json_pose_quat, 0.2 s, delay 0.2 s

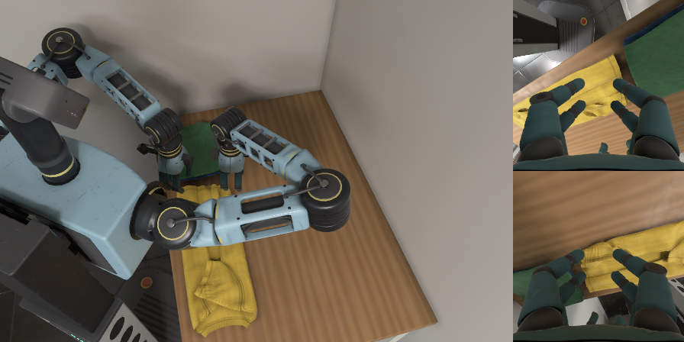R 340 -208 131, 0 0 -100, -94 -34 0, 38, tips 19 -27 131, 19 27 132, -19 27 131, -19 -27 131. L 276 -72 131, 0 0 -100, 99 14 0, 37, tips 19 27 131, 19 -26 131, -19 -27 131, -19 27 131. Base. Camera -193 -502 1033, 53 22 -82, 40 -92 1
{"right": {"position": [0.340, -0.208, 0.131], "rotation": [0.001, 0.819, -0.574, -0.001], "gripper": 0.038, "thumb": [0.019, -0.027, 0.131], "index": [0.019, 0.027, 0.132], "middle": [-0.019, 0.027, 0.131], "ring": [-0.019, -0.027, 0.131]}, "left": {"position": [0.276, -0.072, 0.131], "rotation": [0.000, -0.656, -0.754, -0.001], "gripper": 0.037, "thumb": [0.019, 0.027, 0.131], "index": [0.019, -0.026, 0.131], "middle": [-0.019, -0.027, 0.131], "ring": [-0.019, 0.027, 0.131]}, "base": [0.000, 0.000, 0.000]}

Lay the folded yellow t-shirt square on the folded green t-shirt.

{"right": {"position": [0.341, -0.198, 0.118], "rotation": [-0.003, 0.834, -0.552, -0.004], "index": [0.019, 0.028, 0.132]}, "left": {"position": [0.279, -0.070, 0.118], "rotation": [-0.005, -0.623, -0.782, 0.000], "gripper": 0.038, "middle": [-0.019, -0.028, 0.131]}}
